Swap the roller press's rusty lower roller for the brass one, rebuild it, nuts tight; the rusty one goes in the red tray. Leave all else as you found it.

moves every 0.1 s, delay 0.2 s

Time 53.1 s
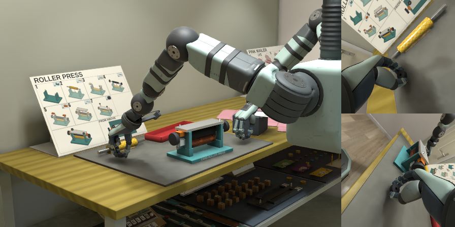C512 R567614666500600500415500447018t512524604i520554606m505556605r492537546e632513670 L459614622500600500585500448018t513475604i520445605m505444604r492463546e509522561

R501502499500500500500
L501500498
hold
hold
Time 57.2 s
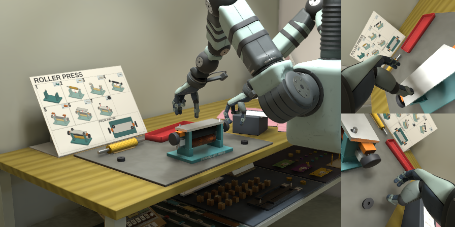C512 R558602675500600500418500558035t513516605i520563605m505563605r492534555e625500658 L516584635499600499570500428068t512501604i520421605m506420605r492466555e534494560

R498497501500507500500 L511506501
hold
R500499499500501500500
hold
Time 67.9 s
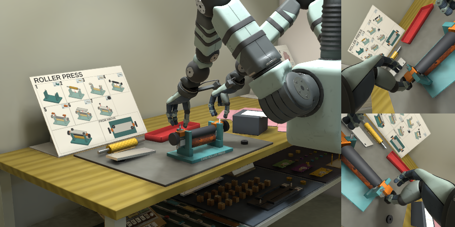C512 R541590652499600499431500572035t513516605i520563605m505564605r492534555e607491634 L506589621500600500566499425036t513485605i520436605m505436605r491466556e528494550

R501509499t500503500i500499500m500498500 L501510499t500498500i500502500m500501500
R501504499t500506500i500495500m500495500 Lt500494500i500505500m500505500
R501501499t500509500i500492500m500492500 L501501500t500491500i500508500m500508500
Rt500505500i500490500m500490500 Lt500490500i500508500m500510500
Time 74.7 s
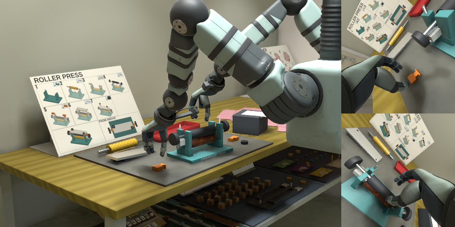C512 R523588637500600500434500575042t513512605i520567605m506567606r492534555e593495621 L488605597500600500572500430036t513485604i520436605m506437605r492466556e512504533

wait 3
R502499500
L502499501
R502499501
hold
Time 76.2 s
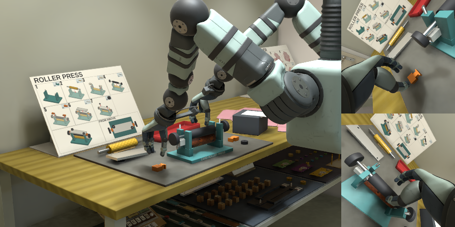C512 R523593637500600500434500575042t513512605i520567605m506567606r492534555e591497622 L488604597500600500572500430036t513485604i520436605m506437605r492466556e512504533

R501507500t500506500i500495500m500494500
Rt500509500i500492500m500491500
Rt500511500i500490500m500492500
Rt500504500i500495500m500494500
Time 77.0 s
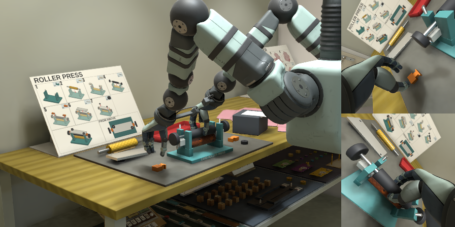C512 R523600637500600500434500575027t513519605i521559606m506558606r492534555e587501622 L488604597500600500572500430036t513485604i520436605m506437605r492466556e512504533

hold
Rm500486495r500500498
R501498500r500500498
R501494500r500500498
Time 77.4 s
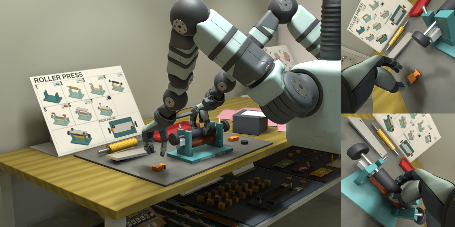C512 R523600637500600500434500575024t513521604i520558605m505558605r492534553e587501622 L488605597500600500572500430036t513485604i520436605m506437605r492466556e512504533

R502488500
R502478500r500500498
R502469500
R501464501
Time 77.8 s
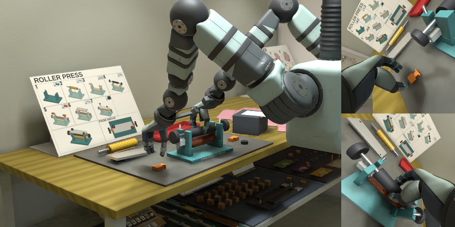C512 R524598637500600500434500575024t513521604i520558605m506558606r492534550e588500622 L488605597500600500572500430036t513485604i520436605m506437605r492466556e512504533

R501466505r500501498
R501477517500499501500
R501489530
R500499542500498500500
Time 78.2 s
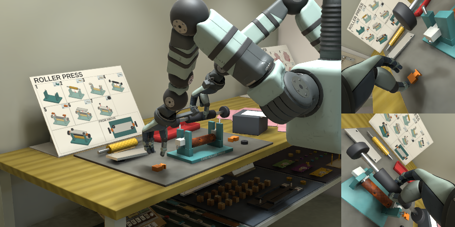C512 R524585638500600500434500575024t513521604i520558605m506558606r492534548e595493621 L488604597500600500572500430036t513485604i520436605m506437605r492466556e512503533

R500504549500497500500r499501499
R500511549
R501518548500498501500
R500526543500498501500
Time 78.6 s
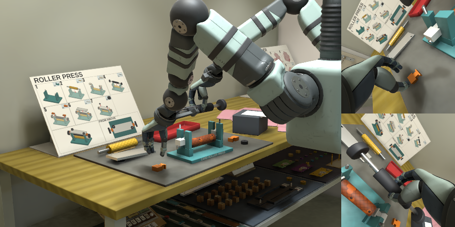C512 R523584654500600500432500573024t513521604i520558605m506558606r492535547e598495631 L488605597500600500572500430036t513485604i520436605m506437605r492466556e512504533

R500531540500498500500
R500532536500498500500
R501529533500498501500
R501524525
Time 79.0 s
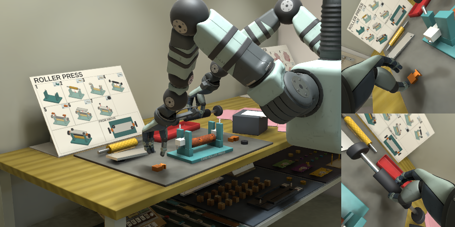C512 R523595674500600500429500571024t513521604i520558605m506558606r491536546e595503643 L488604597500600500572500430036t513485604i520436605m506437605r492466556e512504533

R501518517
R501515509
R501514505
R501513502
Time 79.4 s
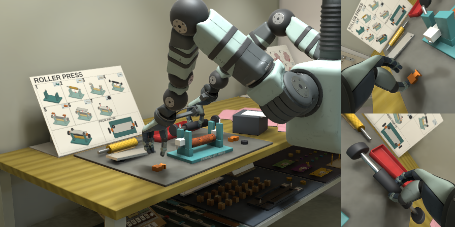C512 R523607685500600500428500570024t513521604i520558605m506558606r491536546e593513650 L488605597500600500572500430036t513485604i520436605m506437605r492466556e512503533

R501510500
R501505499
hold
hold
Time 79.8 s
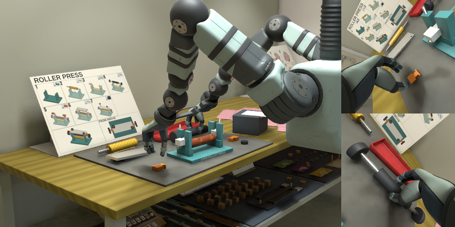C512 R523613687500600500428500570024t513521604i520558605m506558606r491536546e591517652 L488605597500600500572500430036t513485604i520436605m506437605r492466556e512503533

R501498499500499500500
hold
hold
R501500500t501518495i499490498m499489496
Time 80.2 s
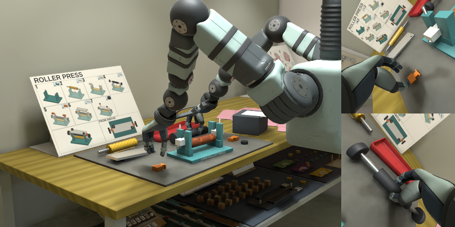C512 R523614687500600500428500569024t513521604i520558605m506558606r491536546e591517652 L488604597500600500572500430036t513485604i520436605m506437605r492466556e512503533

Rt500506499i500497500m500496499
Rt500499500i500501500m500501500
hold
Rm500501500
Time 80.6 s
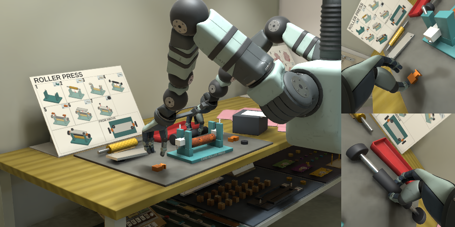C512 R523614687500600500428500569025t512520604i520558606m506558606r491536546e591518653 L488605597500600500572500430036t513485604i520436605m506437605r492466556e512503533

R502498499t500500499i500501500m500501500
R502494499t500498500i500503500m500503500 L502496501
R502486499 L504492504501500500500
R505474494500501501500t500495500i500505500m500505499r500499503 L507485507501500499500
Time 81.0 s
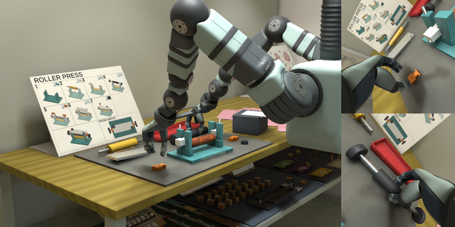C512 R523614687500600500428500569028t512519604i520560605m506560606r491536546e591518652 L488604597500600500572500430036t513485604i520436605m506437605r492466556e512503533

R509465488499501501500t500498500i500502500m500501499r500499504 L510478510502501498500
R513460480498502502500t500497500i500504500m500502500r501499504 L513471514502502498500
R516459474497502502500t500499500i500501500m499500500r501499505 L515468518502502498500
R519461470497502503500i500499500r500499504e527471489 L517469521503502498500
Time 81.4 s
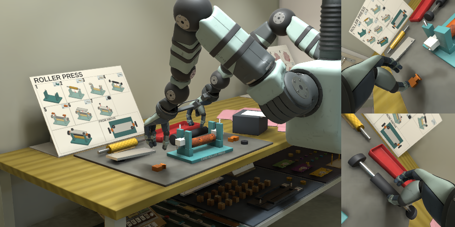C512 R524604684499600499428499570036t512515604i520564605m506564605r491535549e595510650 L490599600502600501571500430036t513485604i520436605m506437605r492466556e515500532

R521466467497503503500t500501500r500499504e528473488 L520473525503502497500
R523476461497503503500r500500502 L522482528503503496500
R524487458497503503500 L522491528503503497500
R523496461497502502500 L520500524503502498500
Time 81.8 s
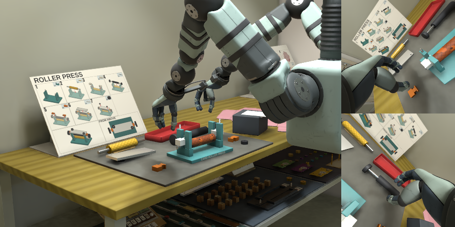C512 R531588672494600495431499572037t512515604i520564605m505564605r492534554e607497645 L497586609506600505569500428036t513485604i520436605m506437605r492466556e521495533

R519502468497502502500 L515505518502501498500
R512507480 L509507510
R505510490 L504507504
R502508496 L501505500501500500500
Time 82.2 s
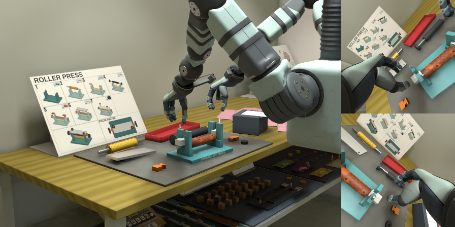C512 R540585655489599491434499575036t512515604i520564605m505564605r492534555e614490639 L506585620510599508567500426036t513485604i520436605m506437605r492466556e523495541

hold
hold
hold
hold
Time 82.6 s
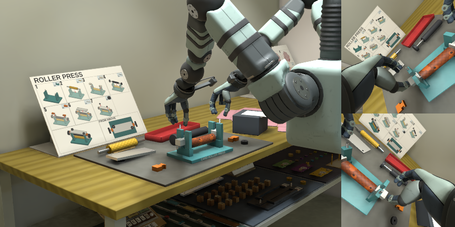C512 R541588653489599491434500575036t512515604i520564605m505564605r492534555e613490638 L506587621510599509567500426036t513485604i520436605m506437605r492466556e522496543

hold
hold
hold
R500499499
L500499499
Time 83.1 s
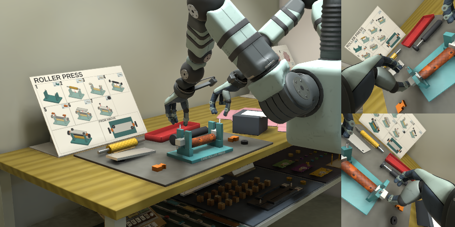C512 R542588653489599491434500575036t512515604i520564605m505564605r492534555e613490638 L506587621510599509567500426036t513485604i520436605m506437605r492466556e522496542

R500500499
hold
hold
hold
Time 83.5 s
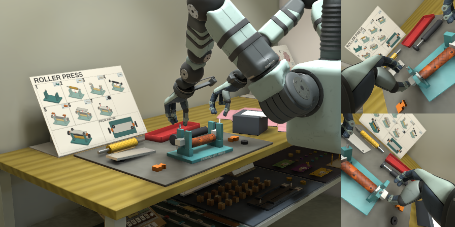C512 R541588653489599491434500575036t512515604i520564605m505564605r492534555e612490638 L506587621510599509567500426036t513485604i520436605m506437605r492466556e522496542

R501504499 L502505499
R501511499 L502511499
R501520500500501500500 L501520499
R501526500 L501526499
R501526500 L501526499
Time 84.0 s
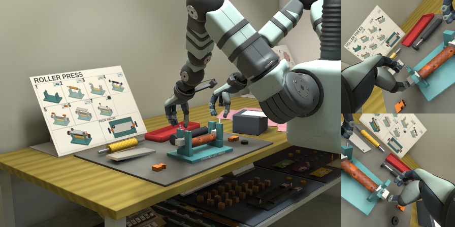C512 R541590652489599491434500575036t512515604i520564605m505564605r492534555e611491639 L506590621510599509567500426036t513485604i520436605m506437605r492466556e521497543

R501521499 L501520500
R501515499 L501514499
R501510499t500501500i500498500m500498500 L501510499t500499500i500502500m499501500
R501505499t500505500i500494500m500495500 L501506499t500495500i500505500m499505500
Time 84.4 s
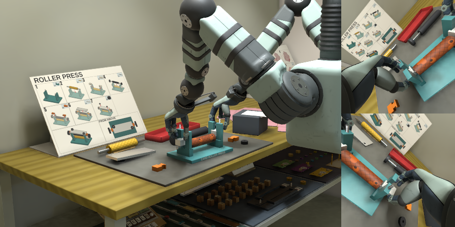C512 R541601653489599491435500576036t512515604i520564605m505564605r492534555e603496641 L506600621510599509567500426036t513485604i520436605m506437605r492466556e518502548

Rt500508500i500491500m500492500 Lt500492500i500509500m500508500
Rt500510500i500494500m500490500 Lt500489500i500508500m500510500
Rt500504500i500494500m500495500 Lt500497500m500505500
Rt500499500i500498500m500499500 Lt500501500i499502500m500501500
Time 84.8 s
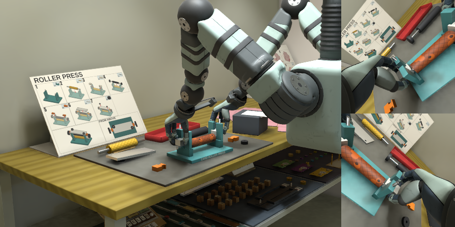C512 R541604652489599491435500576027t512519604i520558606m505559605r492534555e601498642 L506603620510599509567500426027t513481604i520441605m505441605r492466556e517503550

Rt501505498i499496498m500497498 Lt500495499i499504499m500502499r500500499
Rt501512497i499493498m500495498r500500498 Lt501488497i499506498m500505498r500500497
Rt501516496i499492498m500493497 Lt501485496i499508498m500507497
Rr500500498 Li499508498r500500497
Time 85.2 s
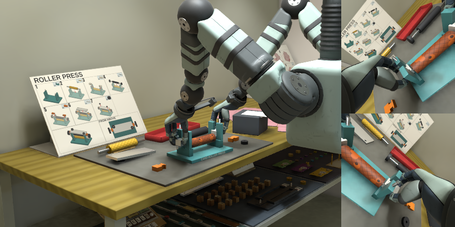C512 R541604653489599491435500576021t513522604i520556606m505556606r492534555e601498642 L506603621510599509567500426022t513479604i520444606m505445606r492466556e517503550

Ri499491498m500492498r500500498 Lt501485496i499509498m499508497r500500498
Rm500492497r500500498 Lr500500498
R501495500i499491497r500500498 L502495500r500500498
R501489499r500500498 L502489499i499509497r500500498
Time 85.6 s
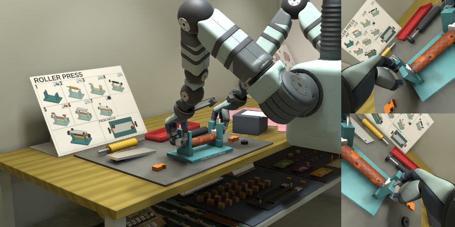C512 R541604652489599491435500576019t513523604i520555606m505555605r492534552e601498642 L506603621510599509567500426019t513477604i520445606m505445605r492466552e517503550

R501479499t501513497i499493498m499494498r500500498 L502480499e503492490
R501471499t501510497i499494498m499495498r500500498 L501472499m500508497r500499498
R501465499r500501498 L501466499
R502463500t501511497r500501498 L500463499
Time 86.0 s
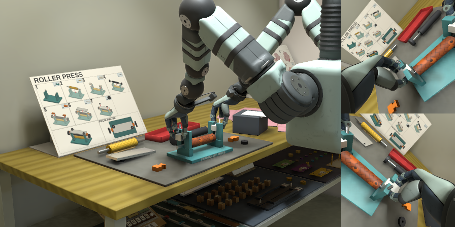C512 R541598653489599491435500576019t512523604i520555605m505555605r492534550e604495641 L506598621510599509567500426019t512477604i520445605m505445605r492466550e518501547

R503469507 L496469497
R504479517500499500500 L488478494500499500500r500499499
R506492531500498500500i500495499m500496499r500501499 L475490489
R508501542500498500500 L465501485500498500500
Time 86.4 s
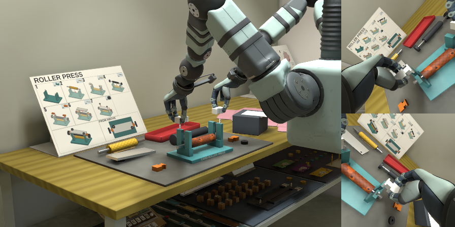C512 R542584654489599491434500575020t512522604i520554605m505555605r492535548e614489638 L505584619510599509567500426019t512477604i520445605m505445605r492465548e522495540

R510509547500497500500 L461511481500497500500
R510515545500497500500 L462519480
R509527537500497501500e503524532 L469530484500498500500
R507537529e497528531 L477539488500497500500
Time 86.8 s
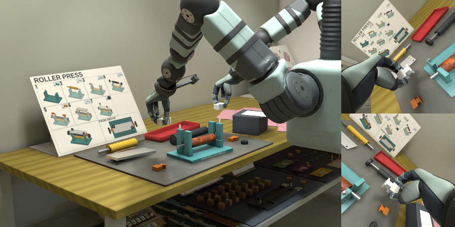C512 R545586673490599490431500573020t512523604i521555605m505555605r492536547e621492647 L490585613510599510569500428019t512477604i520445605m505445605r492464547e518498533

R505542523500498500500 L483542491
R504541518500498500500 L487539492500499500500
R503532512 L491531494500499501500
R502523506501499501500 L495522496
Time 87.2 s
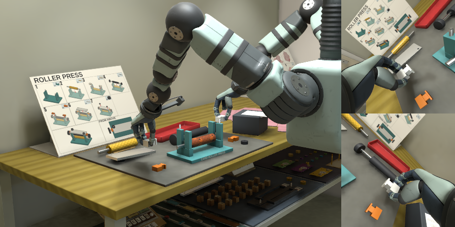C512 R548602685490599490429500570020t512523604i521555605m505555605r492536547e621503660 L480602608510599510571499430019t512477604i520445605m505445605r492464547e509507534

R502518503 L498517497500499500500
R502516502500500500500 L500515498
R501514501 L500513499
R500512500 L500511500
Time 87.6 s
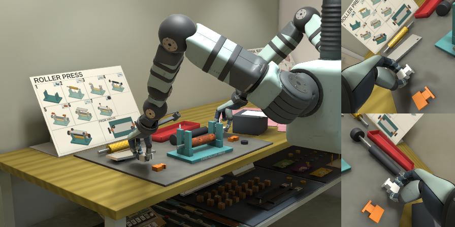C512 R549612688490599490428499569020t512523604i521555605m505555605r492536547e618511665 L477612607510599510572500431019t512477604i520445605m505445605r492464547e505514536

R501506499 L501506500
R501501499
hold
hold
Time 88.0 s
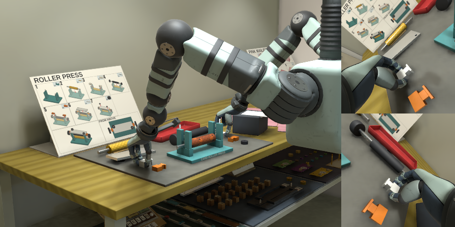C512 R549617688490599490428500569020t512523604i521555605m505555605r492536547e616514667 L477616607510599510572500431019t512477604i520445605m505446605r492464547e504517538

Rt501508498i499496499m500496498 Lt501488497i499506499m500505499
Rt500503500i500498500m500499500 Lt500496499i500502499m500502499
Rt500499500i500501500m500501500 Lt500501500i500499500m500500499
Lm500499500
Rt500499500i500501500m500501500 Li500499500m500499500
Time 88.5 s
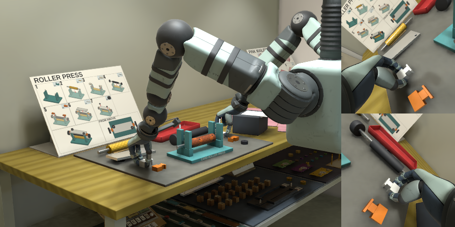C512 R549617688490599490428500569020t512522604i520555606m505555605r492536547e616514667 L477616607510599510572500431020t512478604i520445605m505445605r492464547e504517538

R501498499i500501500m500501500 Lt500501500i500499500m500499500
R501493499t500497500i500503500m500503500 Lt500503500i500497500m500497500
R500486498t500499500i500501500m500501500 L501498499t500507500i500494500m500493500r500501502
R499475495t500496500i500505500m500504500r500499503 L501496499t501506500i500494500r500501504
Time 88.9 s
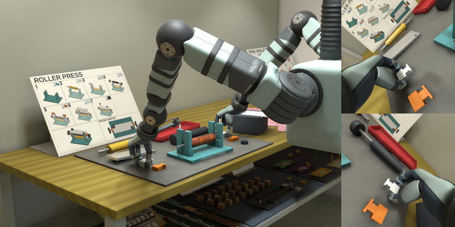C512 R549617688490599490428500569024t512520605i521556606m505557606r492536547e616514667 L477616607510599510572499431023t512479605i520443605m505444605r492464547e504517538

R496464489501501499500t500499500i500502500m500501500r500499504 L500495499t501503500r500502505
R493458482502501498500t500496500i499504500m500504500r500500505 L500493499r500501505
R490456476503502497500t501499500i499500500m500501500r500499505 L500492499r500500504
R487458471503503497500t501496500i500503500m500504500r500499504 L501491499
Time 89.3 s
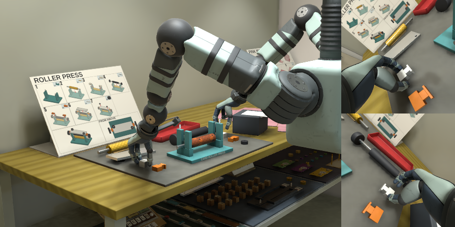C512 R548607686490599490428500570030t512518605i521560606m505560606r492535549e618507662 L477615607510599509572499431035t513485605i520437605m505437605r492466551e504516537

R485462468503502497500t500499500i500501500m500501500r500499503 L501490499500500501500
R483472463502502497500t500496500i500504500m500504500 L501488500498500502500r500500501e503495500
R481484458502502497500i500504500m500504500 L501488500497500503500e504494503
R479493454502502498500 L501489501497500504500
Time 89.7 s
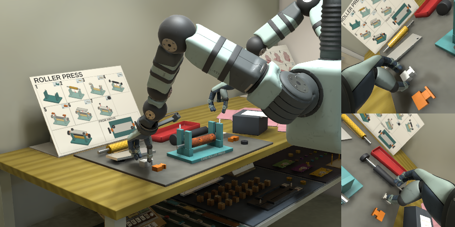C512 R542589675494600495431499572035t513515605i520563606m505563606r492534555e616495648 L477611607509599510572500431036t513485605i520437605m505437605r492466555e505514536

R478497453502501498500 L501491500496500504500
R478500454501501498500 L502492500496500503500
R478500454501501499500 L502492501497500503500
R482501460501501499500e478507476 L502494501498500503500
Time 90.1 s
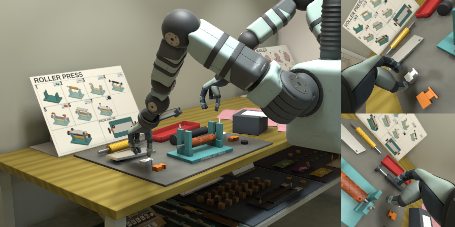C512 R533584656498600498433500574042t513512605i520566606m505567606r492534555e605491634 L477607607504600505572500431036t513485605i520437605m505437605r492466556e507510538

R486503468501501499500 L502496500498500502500
R492507481 L501497500498500501500
R497510491 L501497501499500501500
hold
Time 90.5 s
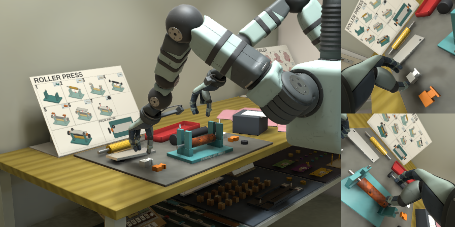C512 R524585638500600500434500575042t513512605i520567606m505567606r492534555e596493622 L477605607501600501572500431036t513485605i520437605m505437605r492466556e510508540

R502502500
hold
hold
hold
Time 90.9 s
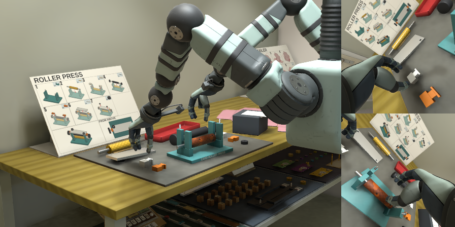C512 R523588636500600500434500575042t513512605i520567606m505567606r492534555e593495621 L477605607500600500572500431036t513485605i520437605m505437605r492466556e510508540

hold
hold
R502499501 L502499501
hold
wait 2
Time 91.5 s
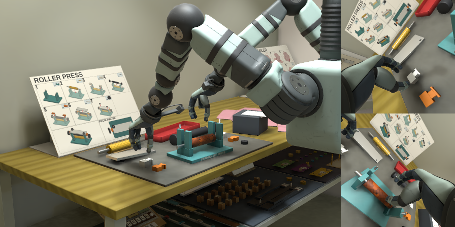C512 R523588636500600500434500575042t513512605i520567606m505567606r492534555e594495621 L477605607500600500572500431036t513485605i520437605m505437605r492466556e510508540

R502504501
R502509501
R502517501
R502524501
R502529501
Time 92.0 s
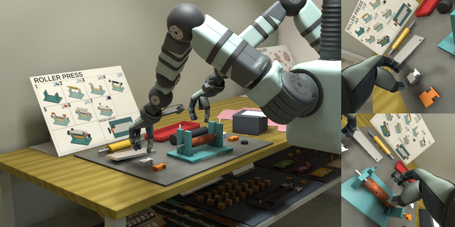C512 R523590637500600500434500575042t513512605i520567606m505567606r492534555e593496621 L477605607500600500572500431036t513485605i520437605m505437605r492466556e510508541

R501527500e484518509
R501522500e487519515
R501517500e490517516
R502512500e493514513
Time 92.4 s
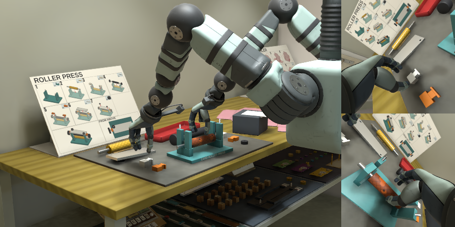C512 R523601637500600500434500575042t513512605i520567606m505567606r492534555e587502623 L477605607500600500572500431036t513485605i520437605m505437605r492466556e510508541

R502509500t500503500i500498500m500497500e494511510
R501504500t500506500i500494500m500494500
Rt500509500i500491500m500491500
Rt500510500i500494500m500494500
